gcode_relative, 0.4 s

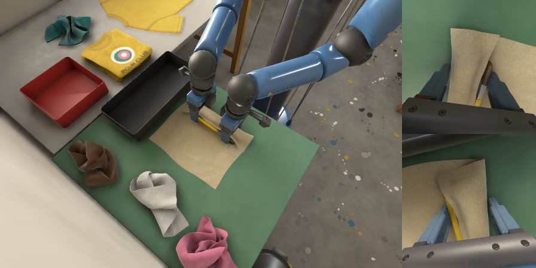R 396 -111 819, 1 0 -100, -100 1 -1, 67. L 400 20 818, 0 0 -100, 100 -2 0, 66. Base. Camera 763 158 1503, -38 -28 -88, -60 80 1

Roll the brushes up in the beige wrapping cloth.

T1 G91 G1 X-3.1 Y0.4 Z-0.6 A0.0 B0.0 C0.0 S61.1
T2 G91 G1 X-3.5 Y0.3 Z0.5 A0.0 B0.0 C0.0 S60.0
